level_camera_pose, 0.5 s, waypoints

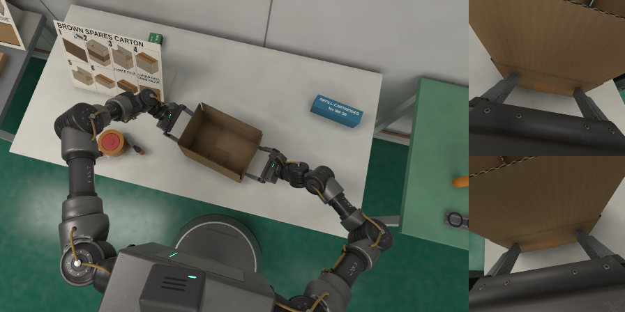R 80 1192 239, -70 63 35, 45 0 89, 110. L -187 1192 371, 70 62 -35, -45 0 -89, 110. Base. Camera 1271, 0 98 22, 100 0 0
R520798310430563535545500589110 L453798343570562465455500411110 B500500500

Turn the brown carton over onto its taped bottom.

R520798309430562535545500589110 L453798343570561464455500411110
